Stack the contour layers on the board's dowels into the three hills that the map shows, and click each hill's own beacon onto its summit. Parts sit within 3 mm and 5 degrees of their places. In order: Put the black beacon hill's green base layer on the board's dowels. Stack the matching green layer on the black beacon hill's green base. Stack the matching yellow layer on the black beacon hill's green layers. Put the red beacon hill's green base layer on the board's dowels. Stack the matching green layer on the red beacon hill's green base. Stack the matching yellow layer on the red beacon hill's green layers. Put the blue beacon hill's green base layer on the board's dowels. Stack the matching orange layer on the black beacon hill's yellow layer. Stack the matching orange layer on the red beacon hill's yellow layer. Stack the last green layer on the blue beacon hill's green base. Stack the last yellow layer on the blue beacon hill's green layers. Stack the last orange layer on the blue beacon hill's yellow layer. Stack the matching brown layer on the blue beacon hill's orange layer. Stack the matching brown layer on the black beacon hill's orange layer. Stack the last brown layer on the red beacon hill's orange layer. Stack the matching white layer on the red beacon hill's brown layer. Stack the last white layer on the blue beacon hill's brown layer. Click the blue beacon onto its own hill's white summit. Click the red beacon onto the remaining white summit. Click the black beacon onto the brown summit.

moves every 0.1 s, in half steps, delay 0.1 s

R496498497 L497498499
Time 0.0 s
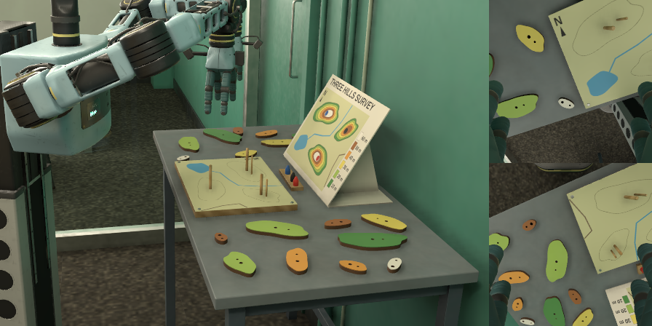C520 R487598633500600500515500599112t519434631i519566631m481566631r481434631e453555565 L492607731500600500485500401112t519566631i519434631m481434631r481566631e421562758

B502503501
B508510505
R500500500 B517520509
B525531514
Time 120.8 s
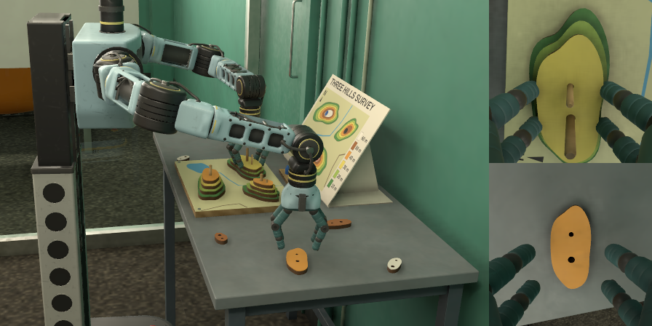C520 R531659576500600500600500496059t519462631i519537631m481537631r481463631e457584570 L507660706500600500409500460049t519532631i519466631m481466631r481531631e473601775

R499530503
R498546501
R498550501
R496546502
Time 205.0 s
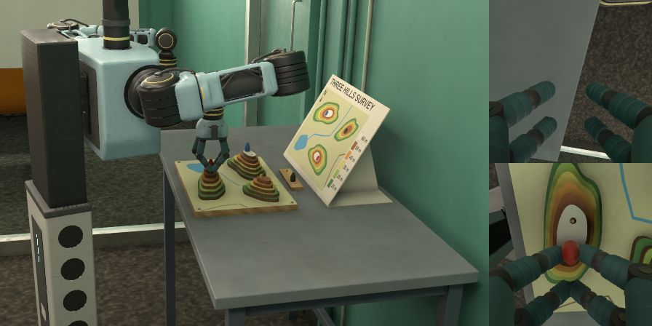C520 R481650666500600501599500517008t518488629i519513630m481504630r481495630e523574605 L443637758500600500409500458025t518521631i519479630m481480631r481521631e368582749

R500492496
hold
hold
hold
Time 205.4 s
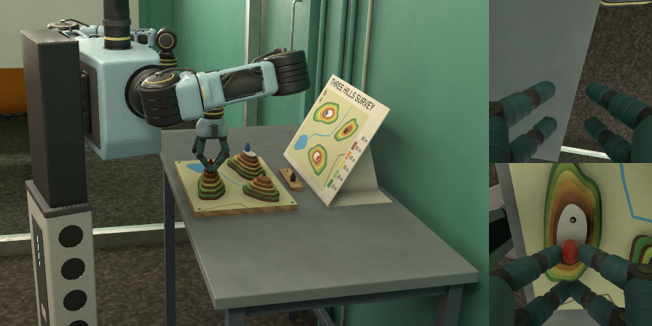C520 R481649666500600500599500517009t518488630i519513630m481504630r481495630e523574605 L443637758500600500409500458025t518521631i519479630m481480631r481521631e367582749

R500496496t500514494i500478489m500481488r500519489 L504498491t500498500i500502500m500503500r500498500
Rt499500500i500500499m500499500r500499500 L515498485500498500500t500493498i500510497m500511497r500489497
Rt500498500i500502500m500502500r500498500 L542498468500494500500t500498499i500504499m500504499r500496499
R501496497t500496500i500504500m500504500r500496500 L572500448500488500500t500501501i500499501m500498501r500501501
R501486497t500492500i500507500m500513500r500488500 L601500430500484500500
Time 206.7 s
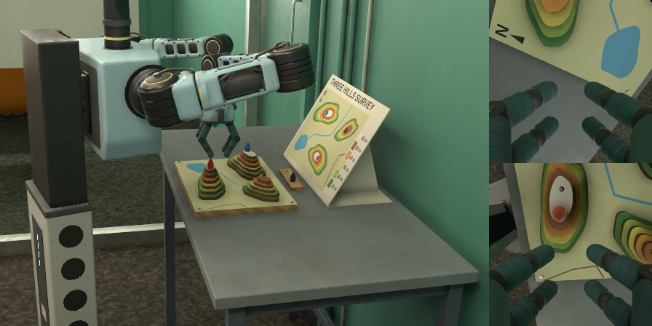C520 R486637658500600501599500517026t518479631i519521631m481521631r481480631e525568593 L486637729499600500422499438022t518519631i519481631m481481631r481519631e416592758

R595500365 L636508402501478497500
R594500363r500499500 L634522403501478497500
R594502363 L635538405501478497500e630508403
R594502363 L632554407501478497500e617510392
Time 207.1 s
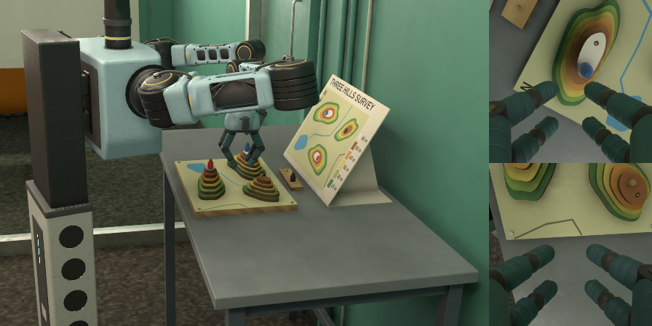C520 R502636638500600501599500517026t518479631i519521631m481521631r481480631e522572564 L508638713499600500430499428022t518519631i519481631m481481631r481519631e441594747

R594502363 L625562415500478496500e604512385
R593500360 L603562429500482496500e581514393
R590500359 L575558449500486496500
R584500357 L543544470
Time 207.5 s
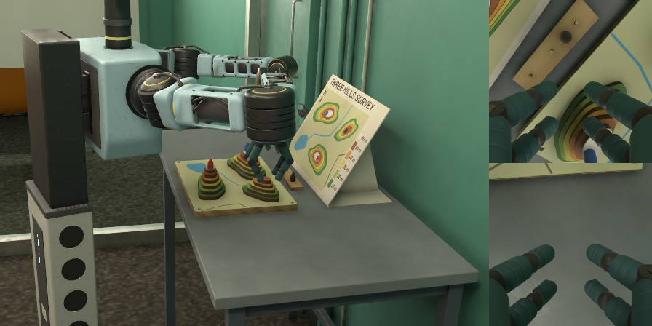C520 R518636616499600502599500517026t518479631i519521631m481521631r481479631e508579539 L529647699498600499440498420022t518519631i519481631m481481631r481519631e459596729

R578500358 L521530489
R569500366
R558502380
R540500410
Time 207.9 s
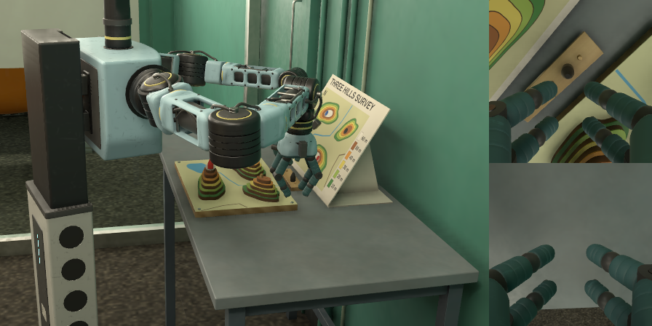C520 R531636593499600502599500517026t518479631i519521631m481521631r481479631e492586526 L535653695499600500442499418022t518519631i519481631m481481631r481519631e463597722

R525502441e474518489
Re491512496
hold
hold
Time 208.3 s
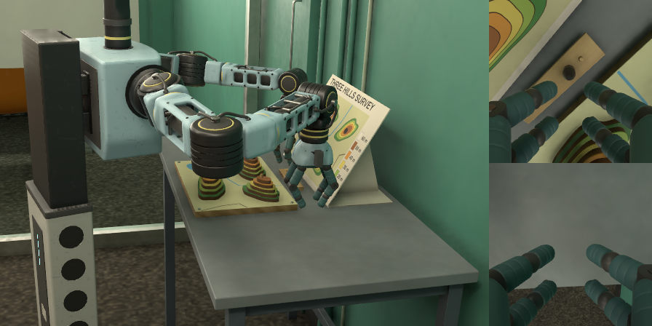C520 R537637581500600501599500517026t518479631i519521631m481521631r481479631e486589524 L535653695500600500442500418022t518519631i519481631m481481631r481519631e463598722

R497498499
hold
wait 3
R497498504 L495500503
hold
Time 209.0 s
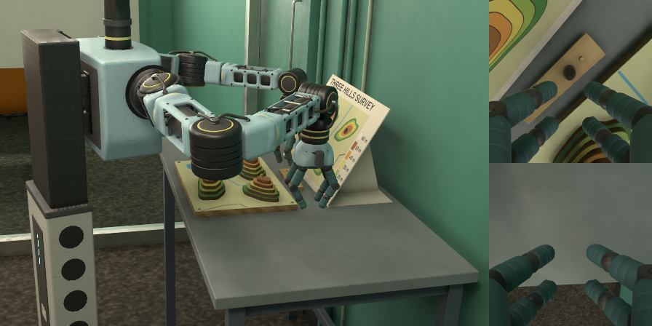C520 R537637580500600500599500517026t518479631i519521631m481521631r481479631e486589523 L535653695500600500442500418022t518519631i519481631m481481631r481519631e463598722

R497498504
hold
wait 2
L496514502
L497528504
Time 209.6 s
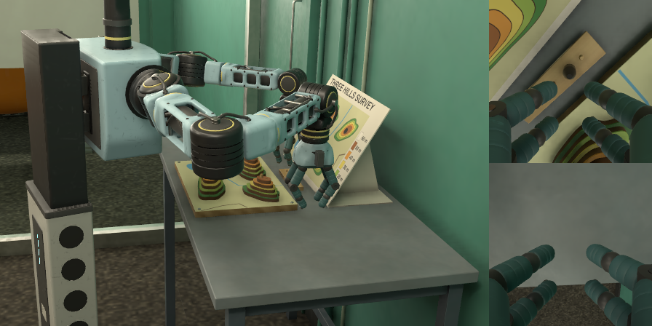C520 R537637581500600500599500517026t518479631i519521631m481521631r481479631e487589524 L535653695500600500442500418022t518519631i519481631m481481631r481519631e463598722

L497544504
L496550502
L496544500
L496534500
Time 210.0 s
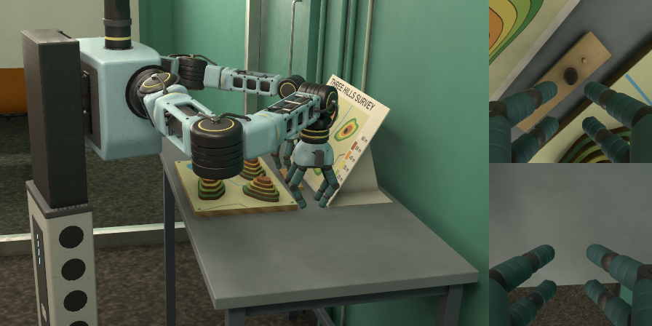C520 R537637581500600500599500517026t518479631i519521631m481521631r481479631e487589524 L535659696500600500442499418022t518519631i519481631m481481631r481519631e463600721

L497520499
hold
hold
hold
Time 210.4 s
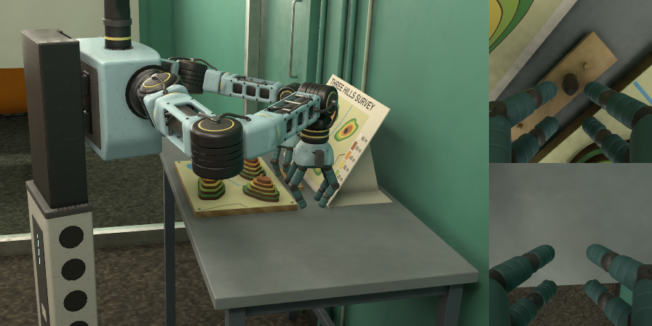C520 R537637581500600500599500517026t518479631i519521631m481521631r481479631e487589524 L535664695500600500442500418022t518519631i519481631m481481631r481519631e462603721

hold
Lt500494500i500505500m500505500r500495500
hold
L496498502t500494500i500505500m500505500r500495500
Lt500494500i500505500m500505500r500495500
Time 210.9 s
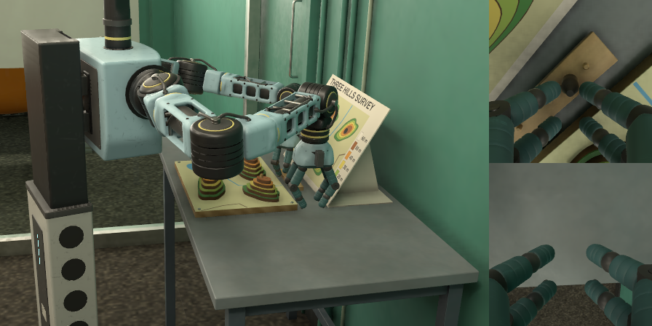C520 R537637581500600500599500517026t518479631i519521631m481521631r481479631e487589524 L535664695500600500442500418013t518514631i519485631m481485631r481515631e462603721

Lt500494500i500505500m500505500r500495500
Lt501499500i500501500m500505500r500495500
Li500500499m500505500r500495500
Lm500505500r500495500
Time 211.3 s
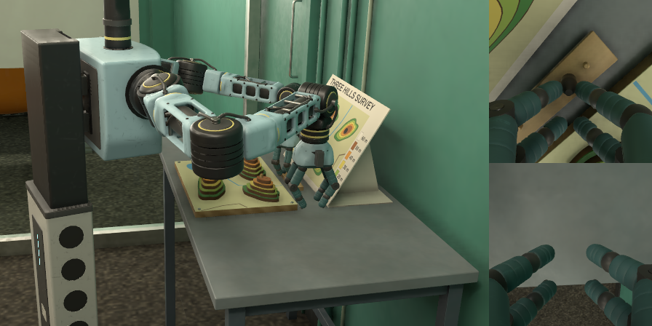C520 R537637581500600500599500517026t518479631i519521631m481521631r481479631e487589524 L535664695500600500442500418010t518512632i519485632m481490631r481510631e462603721

Lt500497499i500502499
Lt500494498i500507498m500504498r500496498
Lt500491496i500512496m500508495r500492495
Lt500490495i500516494m500511493r500489493
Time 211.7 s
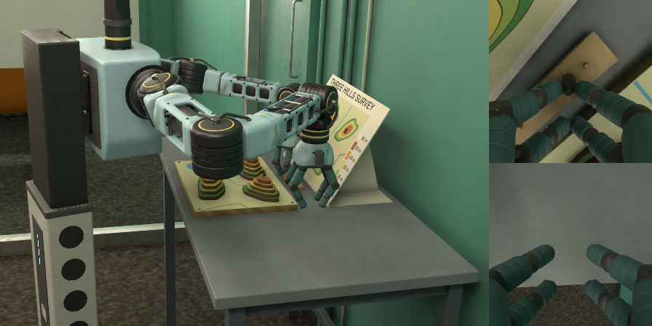C520 R537637581500600500599500517026t518479631i519521631m481521631r481479631e487589524 L535664695500600500442500418009t519511632i519486631m481493631r481507631e462603721

Lt500491496m500511494r500489494
Lm500510495r500490495
L498494501t500493497i500513495m500508496r500492496
L498482501t500495498i500508497m500504498r500496498
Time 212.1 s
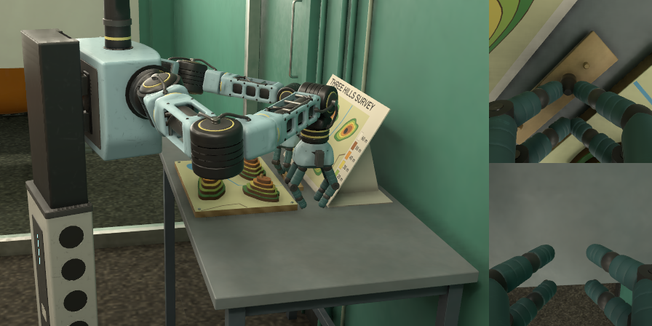C520 R537637581500600500599500517026t518479631i519521631m481521631r481479631e487589524 L535664695500600500442500418007t519510631i519486631m481494630r481506630e462603721

L494458497t500496499i500507498m500503499r500497499
L487426489e502468512
L471406468e496458522
L449400439t500495498i500509497m500505498r500495498e494460523
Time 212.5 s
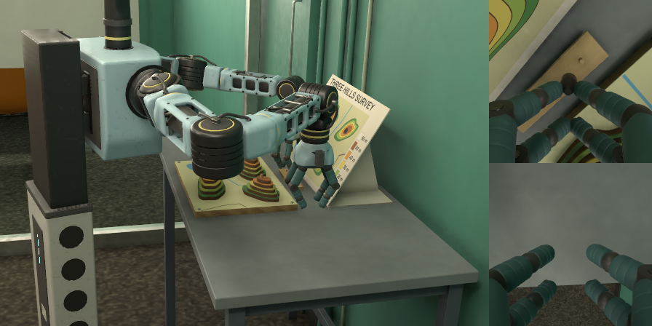C520 R537637581500600500599500517026t518479631i519521631m481521631r481479631e487589524 L534657694500600500442500418008t519510631i519486631m481493630r481507630e462600722

L425418411t500494497i500511496m500506497r500494497e493476520
L409448390t500493497i500512495m500508496r500492496
L405478386t500492497i500513495m500509496r500491496
L407498391i500514494m500510496r500490496
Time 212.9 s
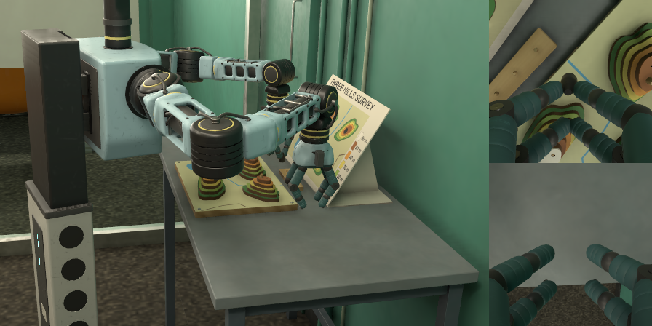C520 R537637581500600500599500517026t518479631i519521631m481521631r481479631e487589524 L523644680501600500442501418007t519510631i519486631m481494630r481506630e461596726

L425508411t500491497i500515494
L446510438m500510495r500490495
L468508465
L483504484t500494497i500511496m500506497r500494497
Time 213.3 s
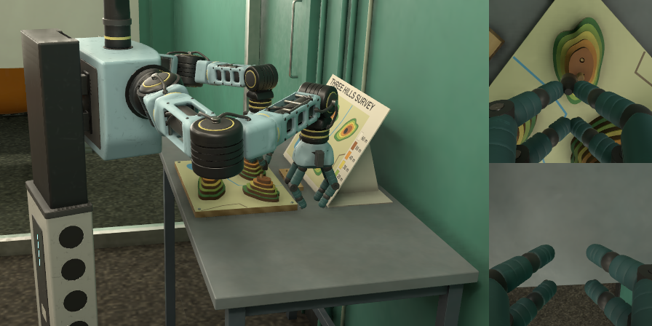C520 R537637581500600500599500517026t518479631i519521631m481521631r481479631e487589524 L512645666501600500442500418007t519510631i519487631m481494630r481506630e461598724

Lt500496499i500507498m500503499r500497499
hold
hold
Lt500496498i501508497
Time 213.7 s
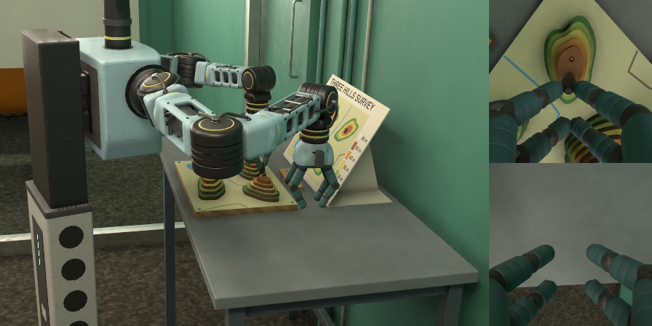C520 R537637581500600500599500517026t518479631i519521631m481521631r481479631e487589524 L510646665500600500442500418008t519510632i519486632m481493630r481506630e461599724

hold
L497500499
L495502498
L495506498
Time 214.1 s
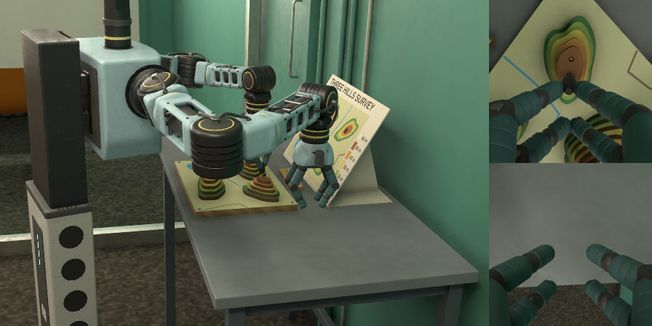C520 R537637581500600500599500517026t518479631i519521631m481521631r481479631e487589524 L510646665500600500442500418008t519510631i519486631m481493630r481507630e461599724

L496508500
L498510501
L498510501
L498510501
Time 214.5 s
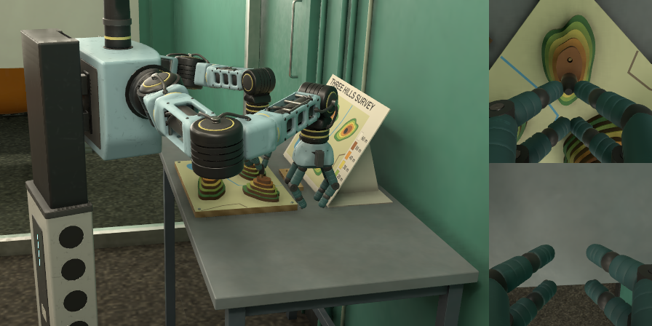C520 R537637581500600500599500517026t518479631i519521631m481521631r481479631e487589524 L510647665500600500442500418008t519510631i519486631m481493630r481507630e461600724

L498508501
L496506502
hold
hold
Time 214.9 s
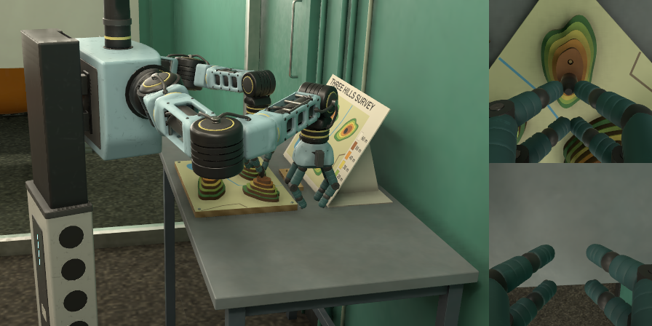C520 R537637581500600500599500517026t518479631i519521631m481521631r481479631e487589524 L510649665500600500442500418008t519510631i519486631m481493630r481507630e461601724

hold
L497504499t500494498i501510496m500506497r500494497
L497510499t500490496i501516493m500512494r500489494
L497514499t500487494i501521490m500517491r500483491
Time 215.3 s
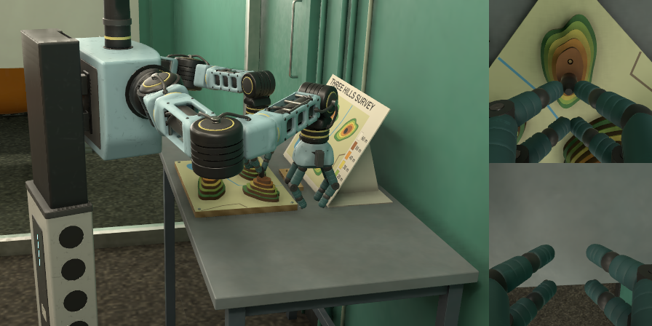C520 R537637581500600500599500517026t518479631i519521631m481521631r481479631e487589524 L510649665500600500442500418007t519510631i519487631m481494630r481506630e461601724

L498516501i501521490
L496518502t500485492i501525487m500520488r500480488
L498522501t500482491i501528484m500523485r500477485
L498522501t500480489i501532481m500527482r500473482
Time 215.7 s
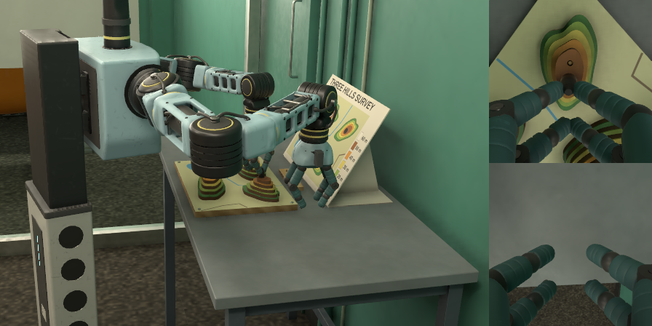C520 R537637581500600500599500517026t518479631i519521631m481521631r481479631e487589524 L510650665501600499442500418006t519509630i519487631m481495630r481505630e461601724

Lt500477487i500534479m500530479r500471479
L498520501t500475485i500537475m500532475r500468475
L498520501502500504500t500474485i500539474m500533474r500467474
hold
hold
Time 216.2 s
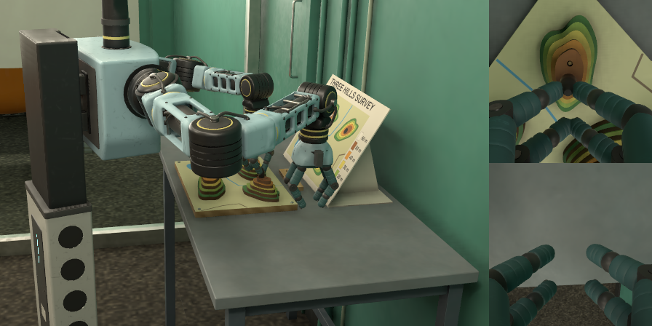C520 R537637581500600500599500517026t518479631i519521631m481521631r481479631e487589524 L510650665502600499442500418005t519508630i519487630m481495629r481505629e461602724

L498512501
L498506501
L498500501
L498496501
L498494501
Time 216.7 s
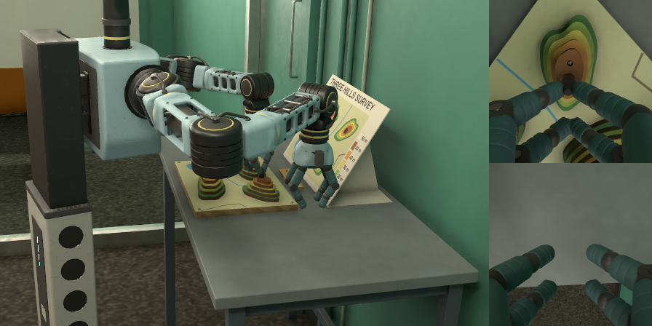C520 R537637581500600500599500517026t518479631i519521631m481521631r481479631e487589524 L510650665501600500442500418005t519508630i519487630m481495629r481505629e461602724

L498492501
hold
hold
hold
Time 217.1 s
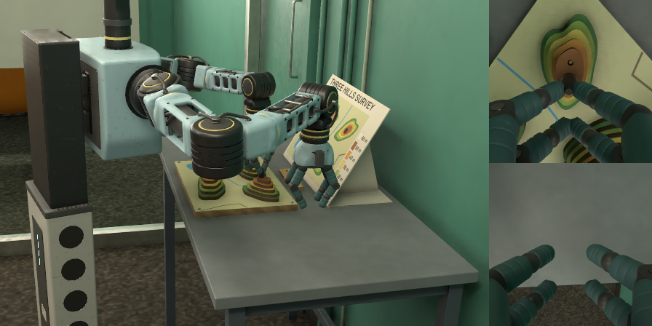C520 R537637581500600500599500517026t518479631i519521631m481521631r481479631e487589524 L510650665500600500442500418004t519509630i519488631m481495629r481505629e461601723

Lt500486493i500521489m500519489r500481489
L497496499t500500499i500500499m500499500r500499500
Lt500502500i500498500m500498500r500502500
L497496499t500504500i500496500m500496500r500504500
L496488502t500511500i500490500m500489500r500512500
L496474502t500522501i500478500m500476501r500524501
